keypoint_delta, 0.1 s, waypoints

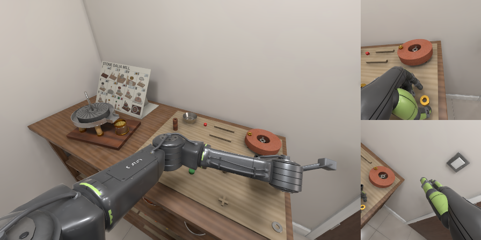R 479 198 221, 0 100 -1, 38 1 92, 28, tips 56 104 74, 27 144 96, 4 150 106, -18 145 97, -40 124 84. L 345 479 308, 43 90 -2, -3 0 -100, 23, tips 15 -20 125, 15 -74 126, 6 -43 74, -10 -40 66, -22 -39 59. Base. Head 28 36. Camera 525, 0 58 81, 100 0 0

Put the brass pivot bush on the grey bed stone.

R500500501499500500499500500t500500501i500500500m500503496r500499501l500501499 L500514502501500509500500489t500495500i500506500m500500500r500501500l500500500 B500500500
